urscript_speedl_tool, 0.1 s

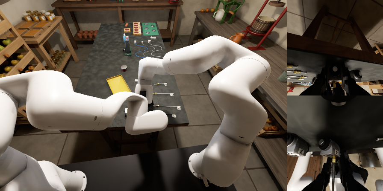R -8 596 376, -8 75 -66, 99 0 -12, 20. L 0 631 334, -20 86 46, -92 0 -39, 26. Camera 661, 0 77 63, 100 0 0

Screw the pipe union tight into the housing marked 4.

speedl(in_tool([-0.003, -0.015, 0.004, -1.42, -0.01, -1.65]), a=5) # right
rq_move(197) # right
speedl(in_tool([-0.001, 0.001, 0.001, 0.00, 0.00, 0.00]), a=5) # left
rq_move(255) # left
